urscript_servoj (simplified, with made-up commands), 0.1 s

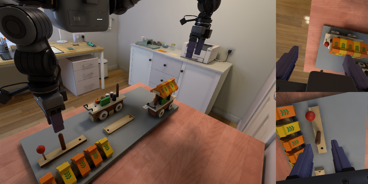R joints 106 59 -126 106 -66 2 45, 443 -366 148, 0 0 -100, -100 1 0, 38. L joints 120 22 -129 72 -73 34 136, 604 238 331, 0 0 -100, 0 -100 0, 94. Torso joints 626. Base. Camera 839 -454 486, -54 67 -51, 74 66 9
right: servoj([1.8457, 1.0316, -2.1954, 1.8531, -1.1590, 0.0341, 0.7912])
right: rq_move(151)
left: servoj([2.0895, 0.3797, -2.2541, 1.2511, -1.2750, 0.6001, 2.3659])
left: rq_move(0)
set_torso([0.626])
set_base([0.000, 0.000, 0.0000])

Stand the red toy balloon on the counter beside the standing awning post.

right: servoj([1.8189, 1.0871, -2.1752, 1.7633, -1.1711, 0.0418, 0.6580])
left: servoj([2.0908, 0.3779, -2.2552, 1.2485, -1.2771, 0.6025, 2.3637])
set_torso([0.625])
